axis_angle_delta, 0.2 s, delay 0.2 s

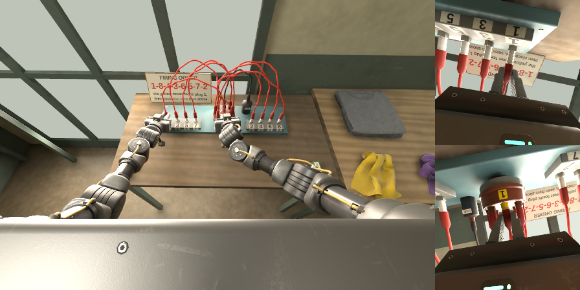R 677 -34 121, 87 9 -49, -11 99 0, 16. L 706 258 95, 90 -13 -41, 14 99 0, 16. Base. Head 0 60. Camera 119 0 816, 50 0 -87, 0 -100 0

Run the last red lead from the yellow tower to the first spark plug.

right position: -0.1 0.0 0.2; rotation: -0.11 0.99 0.13 0.9; gripper: 2.6
left position: 0.0 0.0 0.2; rotation: 0.21 0.91 -0.35 0.5; gripper: 2.6
base: 0.0 0.0 0.0
